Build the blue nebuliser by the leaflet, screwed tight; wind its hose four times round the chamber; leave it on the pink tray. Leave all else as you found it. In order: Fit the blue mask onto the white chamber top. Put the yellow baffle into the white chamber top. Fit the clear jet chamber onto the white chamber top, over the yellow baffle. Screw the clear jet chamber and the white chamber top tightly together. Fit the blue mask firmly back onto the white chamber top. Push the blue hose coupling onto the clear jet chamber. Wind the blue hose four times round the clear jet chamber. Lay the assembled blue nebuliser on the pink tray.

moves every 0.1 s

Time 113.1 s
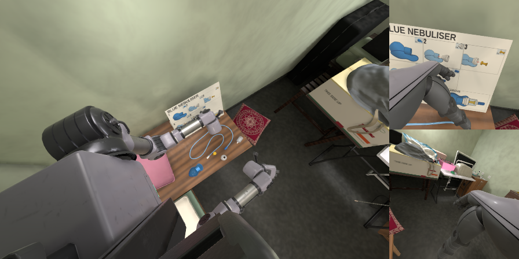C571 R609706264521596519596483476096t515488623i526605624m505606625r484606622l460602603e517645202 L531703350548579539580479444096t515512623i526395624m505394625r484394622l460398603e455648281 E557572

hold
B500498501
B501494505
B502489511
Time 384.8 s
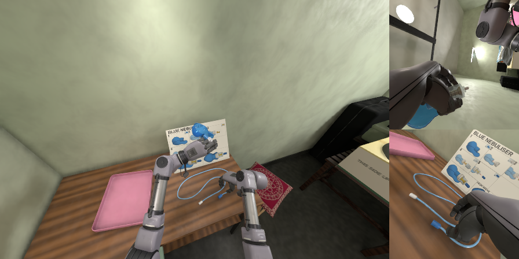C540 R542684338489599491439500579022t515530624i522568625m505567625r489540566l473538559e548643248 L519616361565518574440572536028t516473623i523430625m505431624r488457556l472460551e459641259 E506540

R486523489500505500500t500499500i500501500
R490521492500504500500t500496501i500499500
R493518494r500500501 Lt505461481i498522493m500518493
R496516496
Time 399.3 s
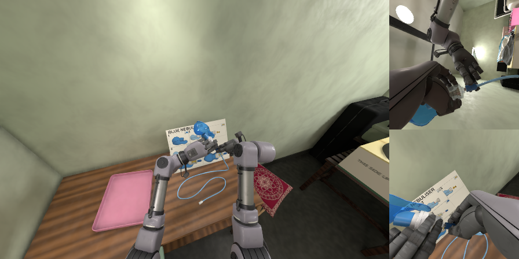C540 R530622360423560523547530583006t509532625i521550625m505556627r489541562l473538556e538629260 L520616361565517574440571536028t513473623i523430624m505430625r488457556l472460551e459641258 E506540

Rt506514497m500491496
Rt506516496m500490496 Lt510461482i498521493
hold
Rt507518495i499492497m500489495
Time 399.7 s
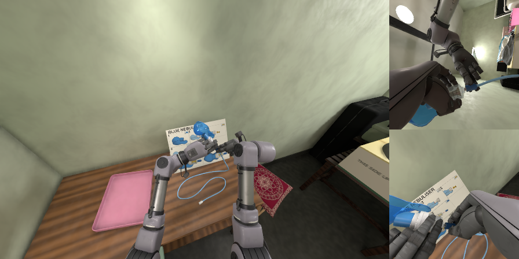C540 R530622360423560522547530583007t509531625i521550625m505556628r489541562l473538556e538629260 L520616361565517574440571536028t514473623i523430624m505430625r488457556l472460551e459641258 E506540

R496496501501501502500t507519495m500488495
R495495501500501503500t507520494i499491496m500488494 L504505499
R494495501499502504500t507521494m500487494 L505506499
R494495501499502504500t507523493i499490496l500500499
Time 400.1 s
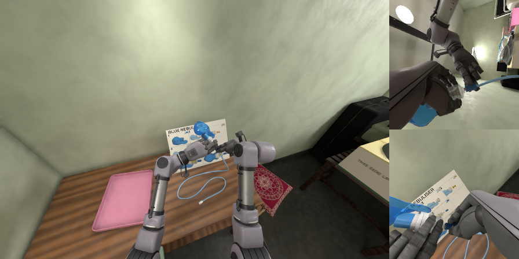C540 R530622360422558523549532581006t508532625i521549625m505557628r489541562l473538556e538629260 L520616361565517574440571536028t513473623i523430624m505430625r488457556l472460551e460641258 E506540

R494495501 L505507499
Rt509525492i499490496m500485493r500500499 Lt507460482i498520494
R495494501501500502500 L505506499
Rt509526491i499489495m500484492
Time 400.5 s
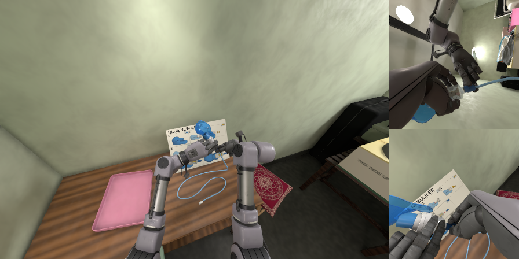C540 R529621360421557524549533581005t508533625i521549625m505557628r489541561l473538555e538630260 L521617360565517574440571536028t510473623i523430624m505429625r488457556l472460551e460641258 E506540

Rt509523493i499491496m500485493
Rt508517496i499494498m500488495
Rt507513497i500495498m500490495r500500501
hold
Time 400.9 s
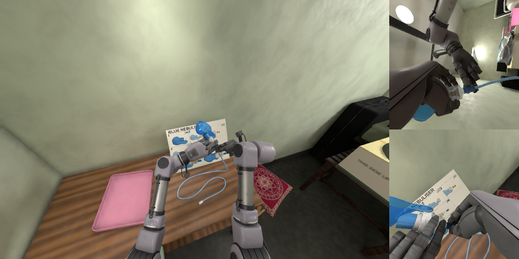C540 R529621360421557524549533581006t509533625i521550626m505558628r489541561l473538555e538630260 L521617361565517574440571536028t509473623i523431624m505429625r488457556l472460551e460641258 E506540

R495495501500501501500 L503506499
R496495501500500500500m500489495r500500501l500500501 L503505500
R497496501501498498500 L502504500t512461482m500521491
R499496501503496496500 L501502500
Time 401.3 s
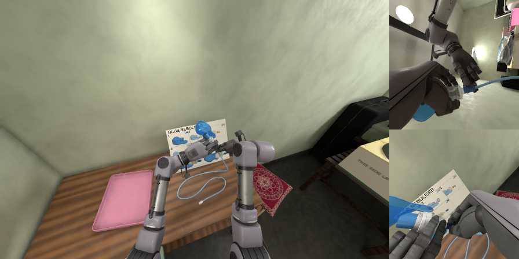C540 R529621360423559523549532581006t509533625i521550625m505558628r489541562l473538556e537629260 L521617361565517574440572536028t510473623i523431625m505429625r488457556l472460551e460641258 E506540

R500497501504495494500 L500502500
R500498501505494494500 L500501501
R500499501504494494500 L500500501
R500499501503496495500 L500499501
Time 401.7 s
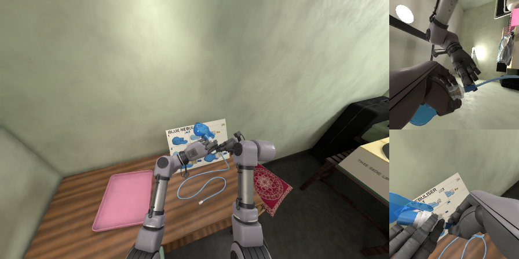C540 R530621360426564521545523586006t510532625i521549625m505556627r489541563l473538556e538629261 L520617361565518574440572536028t513473623i523430625m505430624r488457556l472460551e459641258 E506540

Rt505515496m500492496l500500501
hold
L500500500
hold
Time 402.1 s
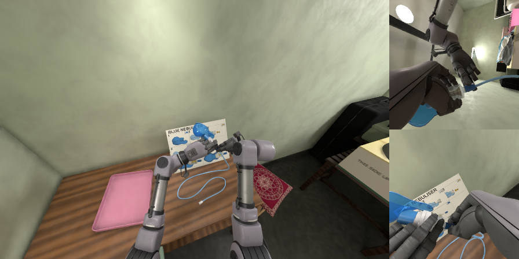C540 R530621360427565521545522587006t511531625i521549625m505555627r489541563l473538557e538628261 L520617361565518574440572536028t514473623i523430625m505431624r488457556l472460551e459641259 E506540

Rt503516496m500493497
R500501500 L500499500
hold
R501502499
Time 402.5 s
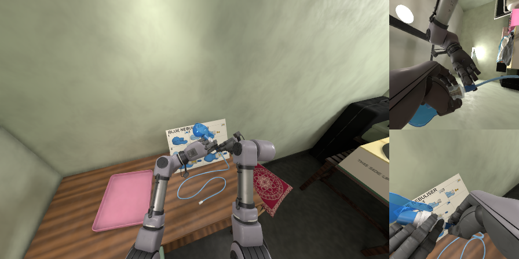C540 R530621360427565521544522587006t510531625i521549625m505555627r489541563l473538557e538629261 L520617361565518574440571536028t514474623i523430625m505431624r488457556l472460551e459641258 E506540

L500499501
R500501500
hold
hold
Rt501510497i500497499m500496498
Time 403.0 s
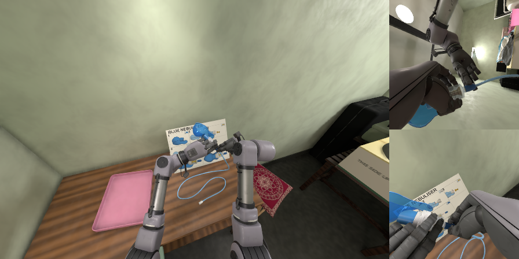C540 R530621360427565521545522587006t511531626i521549625m505555627r489541563l473538557e538629261 L520617361565518573440571536028t515474623i523430625m505431624r488457556l472460551e459641259 E506540

Rt500502500i500499500m500499500 Lt505460481i498521493m500518492
Rt500499500i500501500m500501500
L500499500
Ri500501501m500501500
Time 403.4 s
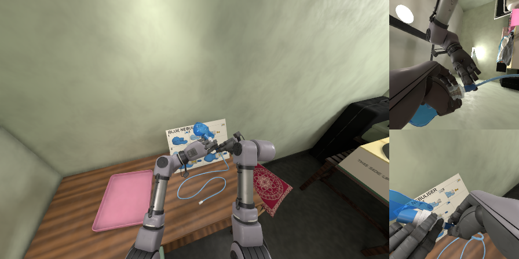C540 R530621360427565521545522587009t511529626i521549625m505556627r489541563l473538557e538629261 L520616361565518573440571536028t514473623i523430625m505431624r488457556l472460551e459641259 E506540

Rt500500499m500502500
Rt500497499i500505501m500504500
Rt502496499i501514501m500506499r500500501l500500501
Rt503495500i502518499m500508499r500500502l500500502
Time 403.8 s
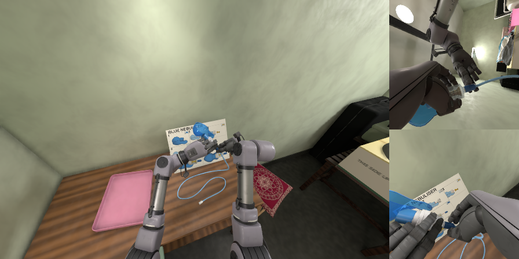C540 R530622360427565521545522587016t511526625i521555626m505560627r489541563l473538557e538629260 L520616361565518574440572536028t514473623i523430625m505431624r488457556l472460551e459641259 E506540

Rt503495499i502517499m500509498r500500503
Rt502495500i501509499m500508499 Lt505461481
Rt501498499i500502500l500499501
Rt501500500m500502500
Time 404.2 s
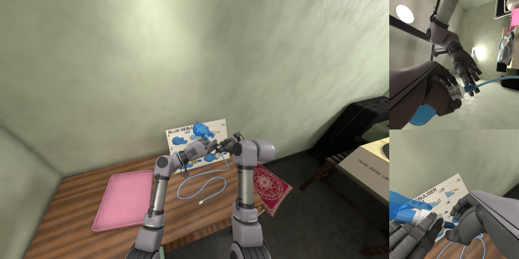C540 R530622360427565521545522587034t514521624i523571625m505570625r489541566l473538559e538629260 L520616361565518574440572536028t512473623i523430625m505430624r488457556l472460551e459641259 E506540

Rt501502500
R502500500502501500500 L502500500
R507498502508502500500t500502500 L507499502501499498500
R512498503513503499500t500501500 L512499504502498496500
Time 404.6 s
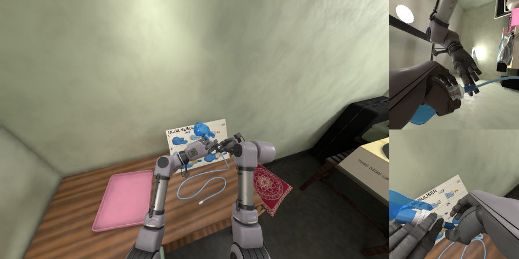C540 R531621361427564525546518587032t515523624i523570625m505570625r489541566l473537560e538630259 L521616361565517574441572536028t512473623i523430625m505430624r488457556l472460551e460641259 E506540

R515497503516504498500 L514499505502497495500
R513497503517504498500 L513499506501497495500
R510497504518503498500 L512498506501497495500
R509498505518503498500 L510498506501497495500
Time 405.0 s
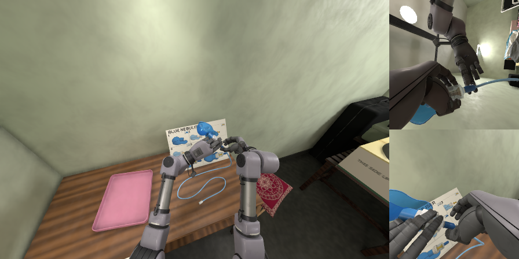C540 R537620363431558543550496587031t515524624i523570625m505570625r489541566l473537560e539637254 L526615364563511577445575535028t512473623i523430625m505430624r488457556l472460551e463639259 E506540

R507497505518502497500 L508498506502498495500
R505498506518501497500 L506498506502498495500
R503498507519501497500 L504498507502497495500
R501498506519501498500 L502498506501497495500
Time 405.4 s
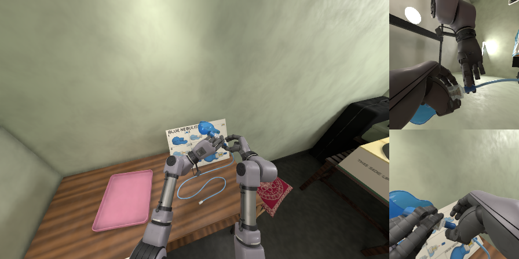C540 R539618366434548558551472581031t515524624i523570625m505570625r489541566l473537560e539641249 L529614366561504579449578535028t512473623i523430625m505430624r488457556l472460551e464638261 E506540

R499498506519500498500 L500499506501498495500
R498498507519500497500 L498499507502498495500
R496499508519499496500 L497498508502497495500
R494498508518499496500 L495498508502497495500
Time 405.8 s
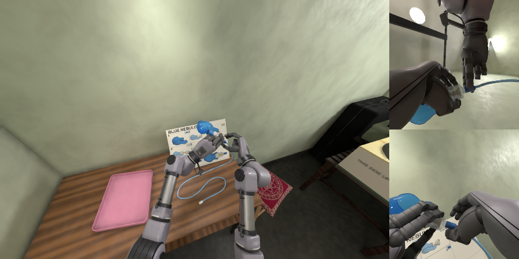C540 R538617369436535569549449571031t515524624i523570625m505570625r489541566l473537560e540644245 L528613369558498581453581535028t512473623i523430625m505430624r488457556l472460551e463636263 E506540

R493498508518498496500 L493498507501498495500
R491498509519498496500 L491498508501498495500
R490498509519498496500 L491498508502498495500
R491498508517498496500 L491499508502498495500
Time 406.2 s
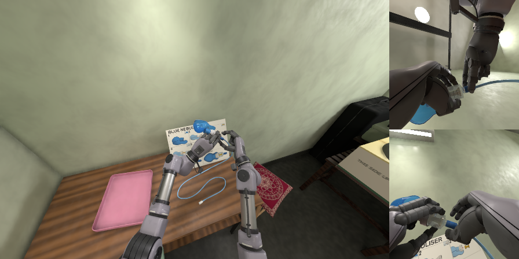C540 R535616373436520574543430556031t515524624i523570625m505570625r489541566l473537560e543644246 L525613372555493583458584535028t512473623i523430625m505430624r488457556l472460551e460634266 E506540

R494497505 L494499505
R498498502504499499500
hold
hold
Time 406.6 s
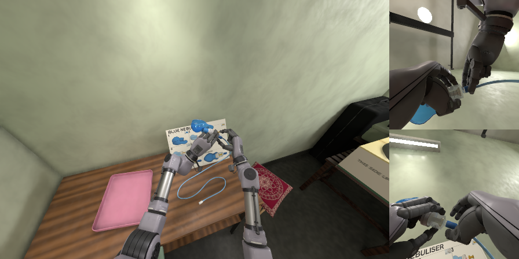C540 R533615374436514575541424550031t515524624i523570625m505570625r489541566l473537560e547643247 L523612374554490584460584536028t512473623i523430625m505430624r488457556l472460551e459633268 E506540

hold
R499502500t500502500i500498500m500498500
R498504501t500505500i500495500m500495500
Rm500495500 Lt508461482
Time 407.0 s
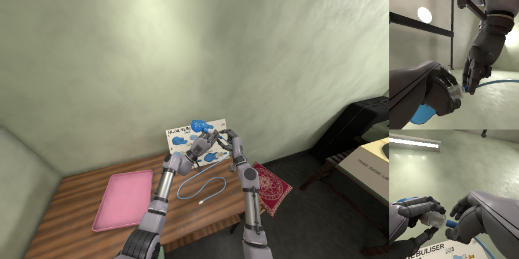C540 R533616374435514575541424550027t515526624i522568625m505568625r489541566l473537560e547643247 L523612374554490583460584536028t512473623i523430625m505430624r488457556l472460551e459633267 E506540

Rt500505500i500495500m500495500
Rt500504500i500495500m500495500
Rt500504500i500495500m500495500
Rt500504500i500495500m500495500
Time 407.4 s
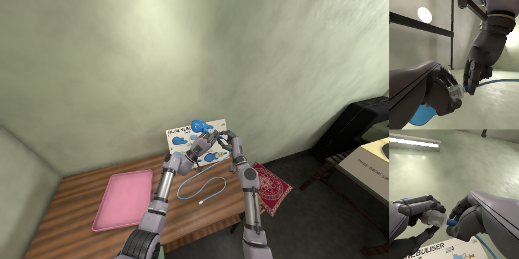C540 R533616374435514575541424550016t515531624i522561625m505561625r489541566l473537560e547643247 L524612374554490583460584536028t513473623i523430625m505430624r488457556l472460551e459633267 E506540

Rt500499500i500495500m500495500 L499500500
Rt500499500i500495500m500495500
Ri500498500m500495500
Ri500500499m500494500
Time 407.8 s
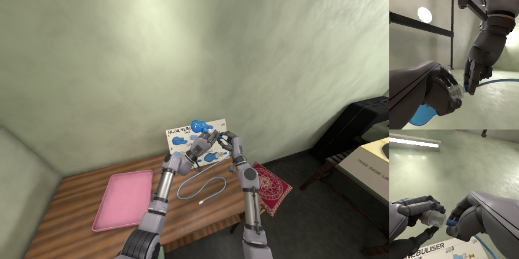C540 R533616374435514575541424550011t515530625i521557626m505555626r489541566l473537560e547643247 L523612374554490583460584536028t513473623i523430625m505430624r488457556l472460551e459633267 E506540

Rt500505499i500497499m500498499
Rt501513496i499493498m500496497r500500498l500501498
Rt501517495i499491497m500496496r500500497l500500497
Rm500495497
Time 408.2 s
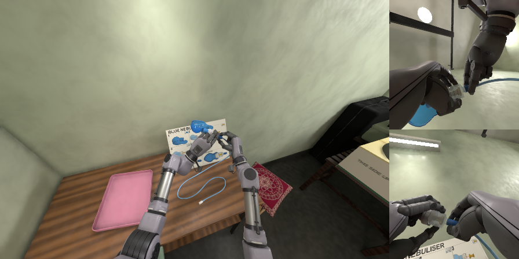C540 R533616374435514575541424550007t515532624i521557625m505553625r489541564l473538558e547643247 L523612374554490583460584536028t514473623i523430625m505430624r488457556l472460551e459633267 E506540

Ri499491497r500500497l500500498
Rt502514496m500495498r500500497l500500498 Lt505461482i498522493m500518493
Rl500500498
Rr500500497l500500498 L500500500
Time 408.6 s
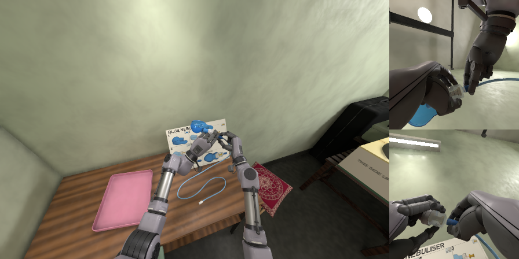C540 R533616374435514575541424550007t515533624i521557626m505553625r489541560l473537555e547643247 L523612373554490583460584536028t514473623i523430625m505430624r488457556l472460551e459633267 E506540

hold
Rt502517495i499489496m500494497r500501497l500501498 Lt503470488i499517495m500514495
Rt503523491i499486494m500491495l500501498 Lt501489498i500506499m500505499
R500500500t503524491i499485494m500490495l500501498 Lt500501500i500499500m500500501
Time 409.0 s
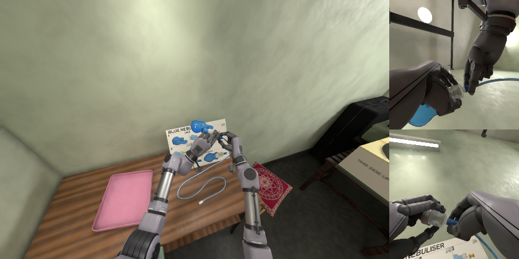C540 R533616374435514575541424550006t515533624i521556625m505553624r488541557l473538553e547643247 L523612373554490583460584536029t513474623i523430625m505430625r488457556l472460551e459633267 E506540

Rt503524491r500501499 Lm500499500
Rt503522492i499485494m500492496l500501499 Li500499500
Lt500500499m500499499
Ri499483493r500501499l500501499 Lt500502500i500498500m500497500
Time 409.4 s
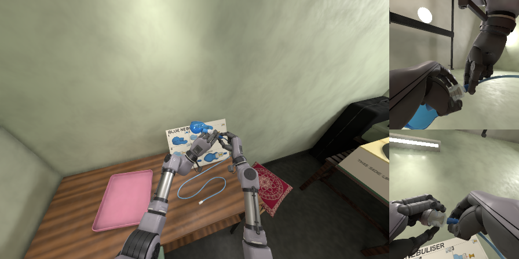C540 R533616374435514575541424550002t514536623i521556625m505550624r488542556l472539552e547643247 L523612373554490583460584536033t514476623i523427625m505429625r488457556l472460551e459633267 E506540

Lt500507500i501493500m500493500r500501503l500501502
Rt503520492i499486495m500494497 Lt500508500i501492500r500502506l500501504
Lt501506500i500496500m500497500r500503506l500501504
Lt501502501i500500501m500500501r500501506l500501505
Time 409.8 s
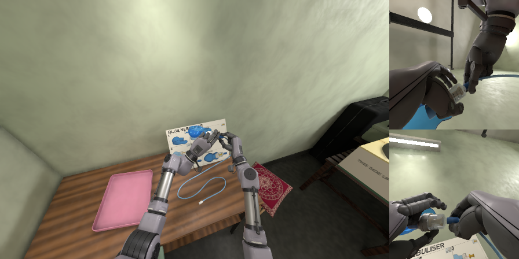C540 R533616374435514575541424550000t513539623i521555626m505547622r488543556l472540551e547643247 L523612374554490583460584536048t514484623i523420625m505422625r489460561l473461555e459633267 E506540

Lt501499501i500503500m500502501r500500504l500501504
Li500503500m500501500r500500503l500501503
hold
Lr500500501l500500501
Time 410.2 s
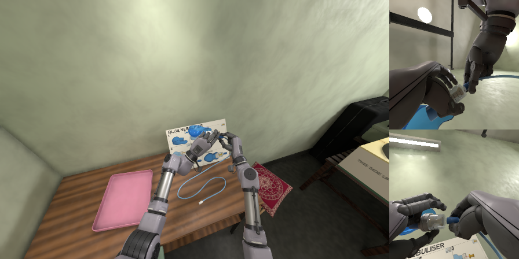C540 R533616374435514575541424550000t513539623i521555626m505547622r488543555l472540551e547643247 L523612373554490583460584536045t515483624i523423625m505424625r489460565l473462559e459633267 E506540

Lr500500501
L500500500499500499500t500502500i500498500m500497500
L499500500498502495500t500503500i500496500m500496500r500500501
L498500500496504491500t500503500
L497500501496506489500i500498500
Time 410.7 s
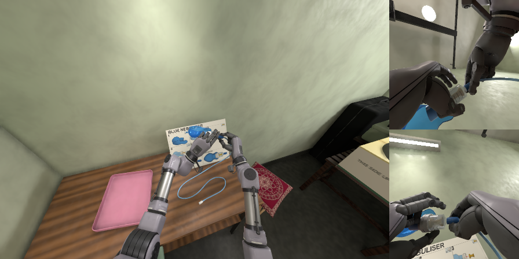C540 R533616374435514575541424550000t513539623i521555626m505547622r488543555l472540551e547643247 L523612373556489582466588534051t515486624i523420625m505420625r489460566l473462559e459632268 E506540

Rt504515495i499488496m500496499 L497501501496506489500
Rt503511497i499490497m500498500 L497501500496506489500
Rm500498499 L498501500496505490500
Rt503513496i499489496m500497499 L499500500497503494500r500500499
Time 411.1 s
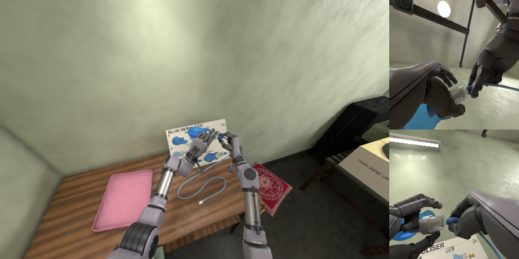C540 R533616374435514575541424550000t513538623i521555626m505547623r488543555l472540551e547643247 L522612373560485578483594531052t515487624i524420625m505420625r489460567l473462559e458629271 E506540

hold
hold
Lt500498500i500502500m500502500
Rt503514495i499488496m500497498 L500500500t500495500i500505500m500505500
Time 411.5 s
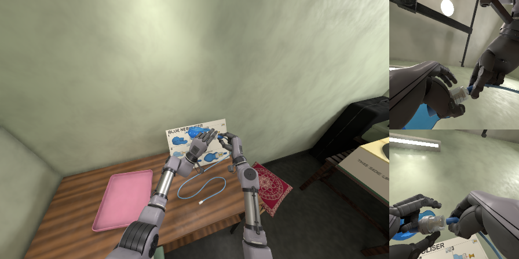C540 R533616374435514575541424550000t513538624i521555626m505546623r488543555l472540551e547643247 L522612373561485578485594530052t515487624i523420625m505420625r489460566l473462559e458628272 E506540

Lt500495500
Lt500501500i500505500m500505500
Lt500501500i500505500m500504500
Li500505500m500504500
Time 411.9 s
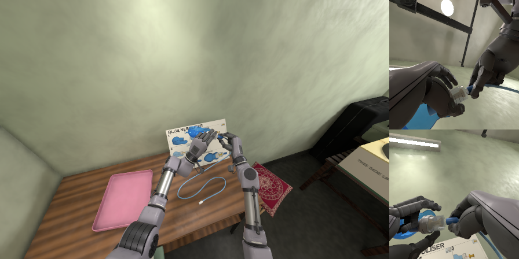C540 R533616374435514575541424550000t513538624i521554626m505546623r488543555l472540551e547643247 L522612373561485578485594530045t515486625i523426625m505426625r489460566l473462559e458628272 E506540

L500500500i500505500m500504500r500500501
Li500505500m500504500
Li500505500m500504500
Li500505500m500504500
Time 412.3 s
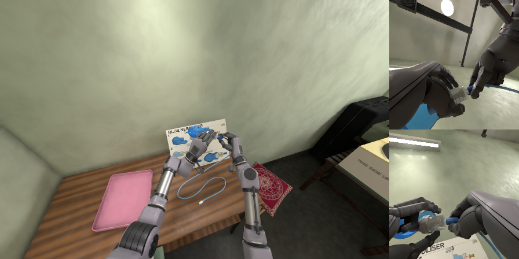C540 R533616374435514575541424550000t513538624i521554626m505546623r488543555l472540551e547643247 L522612373561485578485594530039t515486625i522433625m505431625r489460566l473462559e458628272 E506540

Li500505500m500504500
Li500505500m500504500
Li500501500m500504500
Lm500504501
